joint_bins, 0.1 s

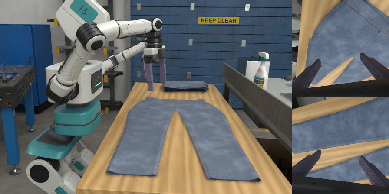R joints 145 22 -119 82 -45 92 -109, 456 -127 261, 9 0 -100, 37 93 3, 121. L joints 113 84 -85 87 120 -103 -37, 406 427 182, 17 -48 -86, 80 58 -16, 123. Torso joints 216. Base. Camera 521 -1308 517, -9 96 -26, 99 10 1

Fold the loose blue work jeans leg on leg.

129 130 125 129 126 124 140 235 127 127 128 129 125 133 133 235 128 128 128 128
